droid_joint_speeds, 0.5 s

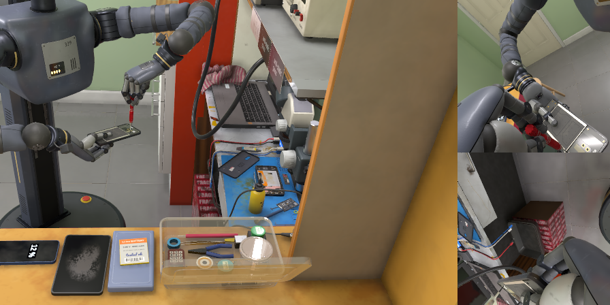R joints 48 66 -71 131 -85 28 -46, 391 -48 911, 8 99 15, 18 13 -97, 2, tips 16 37 124, 22 54 126, 3 53 126, -12 49 120, -27 49 109. L joints 106 39 -95 103 142 -63 -61, 417 27 1021, -5 -16 -98, 42 89 -17, 0, tips 15 -41 124, 25 -55 126, 6 -51 124, -10 -42 58, -22 -41 53. Torso joints 611. Camera 1371 -853 1711, -47 69 -55, 78 61 10

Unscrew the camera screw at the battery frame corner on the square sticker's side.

[-0.01, 0.00, 0.00, 0.00, 0.00, 0.00, -0.01, 1.00, 0.000, 0.000, 0.000, 0.001, -0.002, -0.002, 0.000, 0.000, 0.000, 0.000, 0.002, 0.000, 0.000, 0.000, 0.000, 0.04, 0.05, -0.06, 0.08, -0.02, 0.13, 0.10, 1.00, 0.000, 0.000, 0.000, 0.000, 0.000, 0.000, 0.000, 0.000, 0.000, 0.000, 0.000, 0.000, 0.000, 0.000, 0.000, 0.003]
